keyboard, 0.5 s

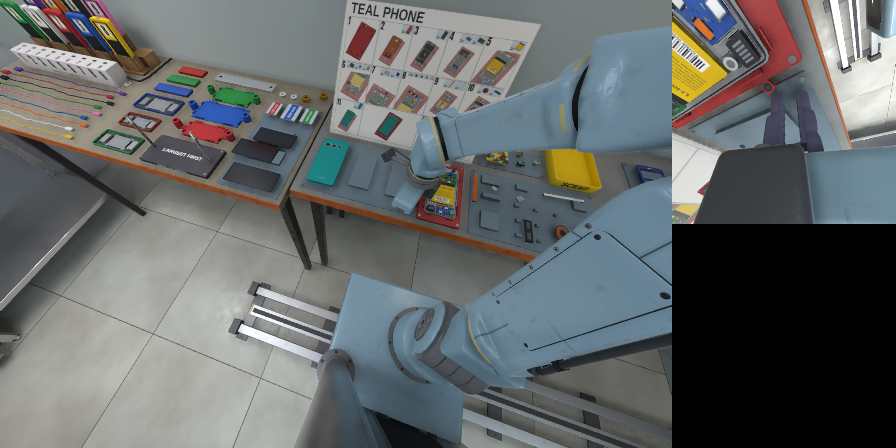R 181 469 309, 0 100 0, -59 0 -81, 13. Base. Camera 1309, 0 89 46, 100 0 0

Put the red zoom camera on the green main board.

> r8 q1 x1
